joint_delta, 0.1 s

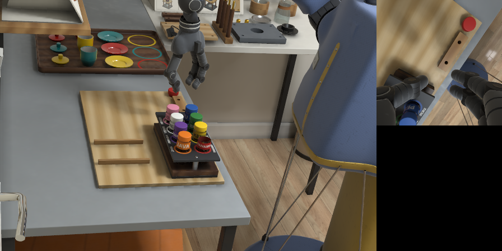R joints 131 19 -114 125 -62 30 -26, 553 -4 134, -6 -4 -100, -77 -64 7, 40, tips 0 -32 176, 15 31 178, -15 31 178. Torso joints 508. Base. Camera 728 1701 960, -10 -86 -49, -99 4 13

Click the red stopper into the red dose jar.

R497543473521491477505499t500500500i500500500m500500500 B500500500
